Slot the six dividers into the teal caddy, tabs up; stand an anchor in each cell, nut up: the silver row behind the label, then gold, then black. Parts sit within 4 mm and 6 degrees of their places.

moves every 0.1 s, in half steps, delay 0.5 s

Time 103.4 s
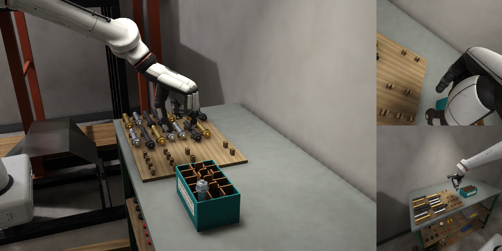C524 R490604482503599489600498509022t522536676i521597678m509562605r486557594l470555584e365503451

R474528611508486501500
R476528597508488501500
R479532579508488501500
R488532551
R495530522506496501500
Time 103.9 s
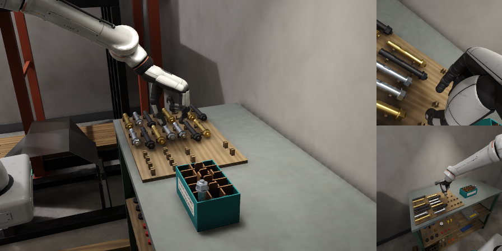C524 R483612514502600495597499523022t522536676i521597678m509562605r486557594l470555584e371504457

R497522505
hold
hold
hold
hold
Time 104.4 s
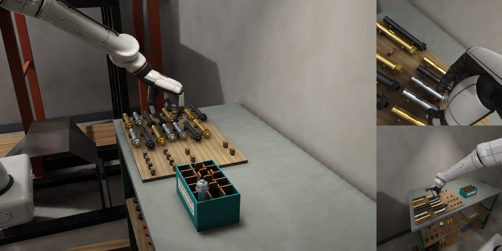C524 R479621533501600499595499531022t522536676i521597678m509562605r486557594l470555584e377507464

hold
R500498497
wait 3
R499502498t500505500i500495500
R500506497t500510500i501490500
R499506496t500503499i500497499r500500499
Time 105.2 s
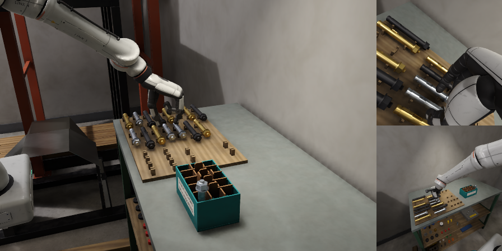C524 R479622533501600500595499531022t522536676i521597678m509562605r486557594l470555584e377507464

R497506497t500499500i500499500r500501500
R499504498t500502500i500497500
R499506498t500502501i500498501
R500504497t500504500i500496500
R500506497
R499506498t500508498i501491498m500500497r500500497l500501498
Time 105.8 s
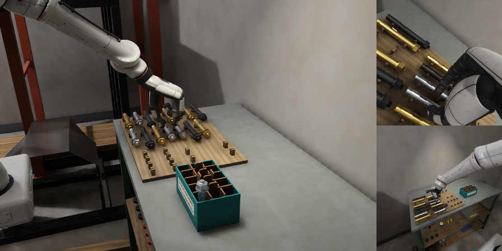C524 R479624533501600500595499531014t522541676i522591677m509562605r486557594l470555584e378507465

R497506497500502500500t500501500i500499500m499500500r500499500l500500501
R499506498t500505499i500495499m500500499r500500498l500500499
R499510498t499497501i499504501m500500502r500500501l500500501
R499510498
R497510497t500497501
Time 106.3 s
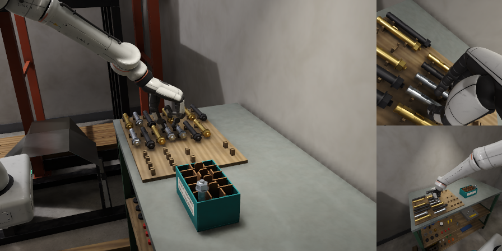C524 R480626533501600500595499531006t522546676i522585678m509562604r486558593l470556584e379508465

R497510497
R499510498
R499508498
R499506498
R497504497
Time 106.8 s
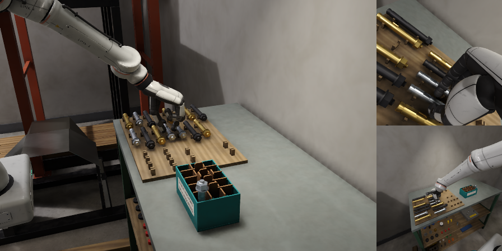C524 R480629533501600500595499531007t521546676i522586678m509562605r486557593l470556584e380508466

hold
Ri500502500
Rt500503500i500498500
Rt500505500i500496500
Ri500501500
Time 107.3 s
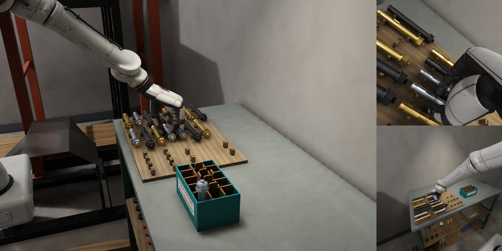C524 R480631533501600500595499531007t521546677i522586678m509562606r486557593l470556584e381509467

Rt500503499i500497499
Rt500508497i501492497m500500496r500500497l501500497
Rt501513496i502486496r500500496
Rt501514496i502486496m500500495r500500496l501501496
Rm500500495r500500496l501501496
Rt501514496r500500496
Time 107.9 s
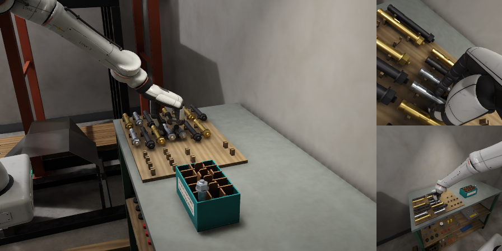C524 R479631532501600500595499530004t522548677i522585678m509562606r486557593l470556584e381509467

Rm500500496r500501496l500501497
Rm500500496r500501496l500501497
R499494498
R499482498m500500496r499501496l500501497
R499466498
